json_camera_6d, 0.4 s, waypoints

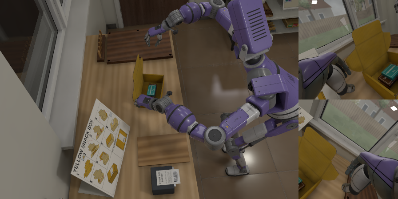R 21 -335 1715, -14 61 78, -99 -6 -13, 27, tips 15 26 124, 21 68 126, 4 68 125, -13 68 121. L -26 26 1579, -6 30 95, 89 44 -9, 27, tips 15 -26 125, 21 -68 125, 4 -68 125, -13 -68 122. Base. Camera 1429, -7 -60 -80
{"right": {"position": [0.021, -0.335, 1.715], "rotation": [0.032, 0.790, -0.612, -0.990, -0.061, -0.131], "gripper": 0.027, "thumb": [0.015, 0.026, 0.124], "index": [0.021, 0.068, 0.126], "middle": [0.004, 0.068, 0.125], "ring": [-0.013, 0.068, 0.121]}, "left": {"position": [-0.026, 0.026, 1.579], "rotation": [0.449, -0.843, 0.295, 0.892, 0.444, -0.088], "gripper": 0.027, "thumb": [0.015, -0.026, 0.125], "index": [0.021, -0.068, 0.125], "middle": [0.004, -0.068, 0.125], "ring": [-0.013, -0.068, 0.122]}, "base": [0.000, 0.000, 0.000]}

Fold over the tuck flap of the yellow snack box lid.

{"right": {"position": [-0.028, -0.325, 1.683], "rotation": [-0.082, 0.796, -0.599, -0.992, -0.123, -0.028], "gripper": 0.026, "thumb": [0.015, 0.026, 0.124], "index": [0.021, 0.067, 0.125], "middle": [0.004, 0.068, 0.125], "ring": [-0.013, 0.068, 0.121]}, "left": {"position": [-0.063, 0.021, 1.577], "rotation": [0.108, -0.994, -0.012, 0.994, 0.108, 0.028], "gripper": 0.027, "thumb": [0.015, -0.026, 0.125], "index": [0.021, -0.067, 0.126], "middle": [0.004, -0.067, 0.125], "ring": [-0.013, -0.068, 0.122]}, "base": [0.000, 0.000, 0.000]}
